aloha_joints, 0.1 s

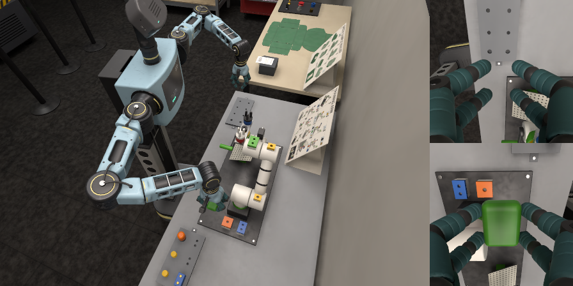R joints 81 93 -96 126 -99 78 43, 349 -374 999, 1 -1 -100, -99 16 -1, 37, tips 18 -26 130, 19 27 131, -19 27 131, -19 -26 131. L joints 85 88 -97 130 -98 81 33, 350 329 1014, 0 1 -100, 99 -16 0, 21, tips 18 19 131, 19 -18 131, -19 -18 131, -19 18 131. Torso joints 805. Base. Camera 486 -736 1896, -17 58 -80, 98 21 -6
[1.477, 1.539, -1.685, 2.266, -1.715, 1.413, 0.574, 0.19, 0.018, 0.019, 0.131, 0.019, -0.018, 0.131, -0.019, -0.018, 0.131, -0.019, 0.018, 0.131, 1.412, 1.626, -1.670, 2.192, -1.727, 1.354, 0.748, 0.33, 0.018, -0.026, 0.130, 0.019, 0.027, 0.131, -0.019, 0.027, 0.131, -0.019, -0.026, 0.131, 0.805, 0.000, 0.000, 0.000]

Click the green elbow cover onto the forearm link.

[1.477, 1.540, -1.685, 2.267, -1.715, 1.412, 0.573, 0.18, 0.018, 0.018, 0.131, 0.019, -0.019, 0.131, -0.019, -0.018, 0.131, -0.019, 0.018, 0.131, 1.483, 1.472, -1.575, 2.201, -1.635, 1.499, 0.895, 0.20, 0.018, -0.016, 0.128, 0.019, 0.011, 0.127, -0.019, 0.011, 0.126, -0.019, -0.012, 0.127, 0.805, 0.000, 0.000, 0.000]
